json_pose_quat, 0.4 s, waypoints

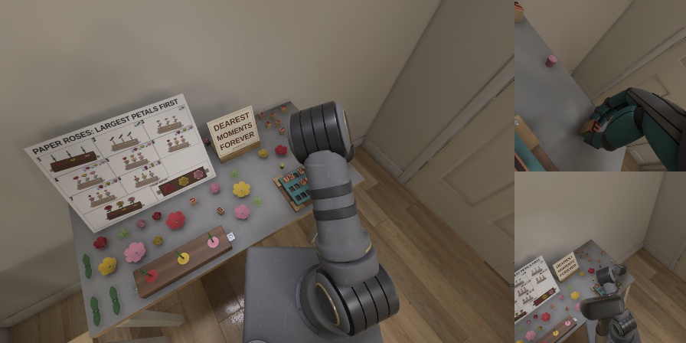R 507 -136 26, 0 0 -100, 63 -78 0, 17, tips 12 23 105, 21 52 106, 6 54 106. Base. Head 1 57. Camera 10 160 737, 54 1 -84, 1 -100 0
{"arm": {"position": [0.507, -0.136, 0.026], "rotation": [0.002, 0.942, 0.335, 0.000], "gripper": 0.017, "thumb": [0.012, 0.023, 0.105], "index": [0.021, 0.052, 0.106], "middle": [0.006, 0.054, 0.106]}, "base": [0.000, 0.000, 0.000], "head": [0.014, 0.999]}

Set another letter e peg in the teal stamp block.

{"arm": {"position": [0.503, -0.131, 0.048], "rotation": [0.003, 0.949, 0.317, 0.003], "gripper": 0.001, "thumb": [0.014, 0.038, 0.101], "index": [0.019, 0.045, 0.104], "middle": [0.005, 0.049, 0.103]}}
